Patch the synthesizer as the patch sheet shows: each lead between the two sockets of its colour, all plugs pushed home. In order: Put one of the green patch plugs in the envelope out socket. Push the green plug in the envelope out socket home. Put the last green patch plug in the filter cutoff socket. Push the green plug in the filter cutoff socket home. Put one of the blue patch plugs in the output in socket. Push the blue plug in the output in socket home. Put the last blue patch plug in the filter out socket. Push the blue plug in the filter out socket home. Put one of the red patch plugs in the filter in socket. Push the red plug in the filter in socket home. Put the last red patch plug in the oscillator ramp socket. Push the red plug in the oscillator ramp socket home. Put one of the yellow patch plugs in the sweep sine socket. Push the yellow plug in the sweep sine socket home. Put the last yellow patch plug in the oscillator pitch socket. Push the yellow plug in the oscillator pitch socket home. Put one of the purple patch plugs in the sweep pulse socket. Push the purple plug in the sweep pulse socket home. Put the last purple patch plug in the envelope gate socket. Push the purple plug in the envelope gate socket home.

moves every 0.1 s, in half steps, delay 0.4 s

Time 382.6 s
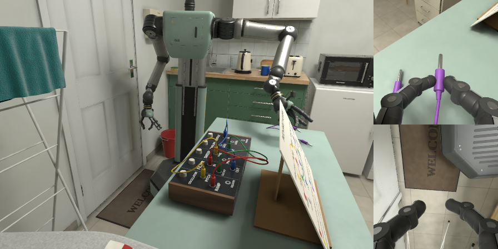C522 R423664642492599488598505479024t500478645i523602629m500520647r477602629e445547712 L620596492530563429408499461007t500518645i523414641m500493646r477407637e632498593

L460478486523448525500e446502424
L458478486520448528500e450496436
L458478486517448529500
L460478488515448531500
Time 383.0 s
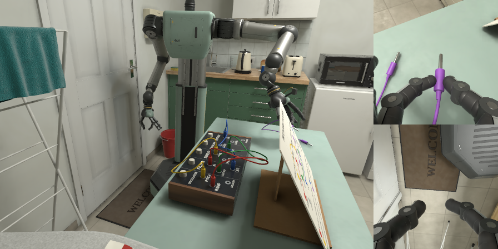C522 R423664642492599488598505479024t500478645i523602629m500520647r477602629e445547712 L613592488538578450424496436007t500518645i523421645m500493646r477414642e624498576

L460478488510448533500i500501500m500516492e469488468
L462478487505450534500t500491497m500514493e476478473
L462478487503452533500e482476483
L462480489501452534500t500489496m500516492e492488493
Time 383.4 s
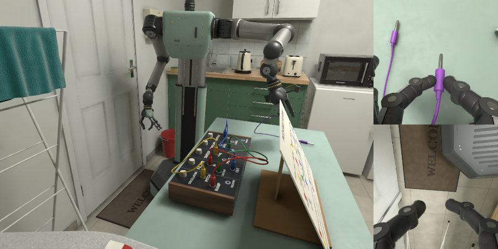C522 R423664642492599488598505479024t500478645i523602629m500520647r477602629e445547712 L606588485534591476454494411007t500518645i523422645m500493646r477415642e613497561

L463480489497452533500m500517491e503492503
L465480490493452532500e512496513
L462480489491452531500e522508516
L450482479490452528500
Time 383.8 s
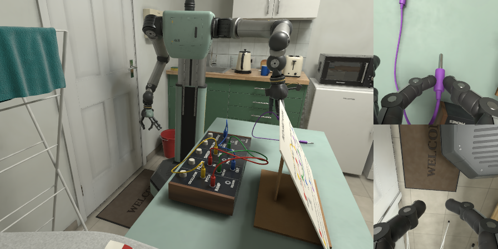C522 R423664642492599488598505479024t500478645i523602629m500520647r477602629e445547712 L598583482516598491491492401007t500518645i523423645m500493646r477415642e606492554

L438486466490450524500
L423486448490448522500
L413486438491446520500
L409486432490444518500
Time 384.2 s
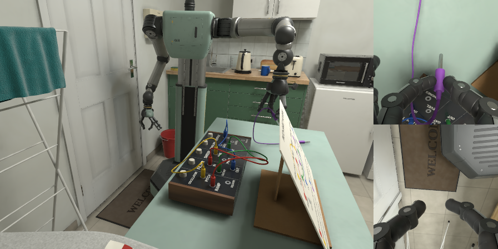C522 R423664642492599488598505479024t500478645i523602629m500520647r477602629e445547711 L590578478495599488530490405007t500518645i523423645m500494646r477415642e608489556

L408486434488444517500
L410486435487446514500
L410486435485444514500
L408486434482444511500
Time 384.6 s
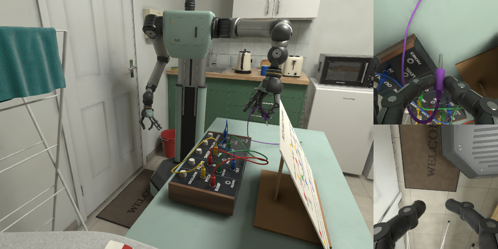C522 R423664642492599488598505479024t500478645i523602629m500520647r477602629e445547711 L575575467485596477565492425007t500518645i523423645m500494646r477415642e604492553

L407486434480444510500
L405484433480444508500
L412494438481446506500
L425516448482454502500
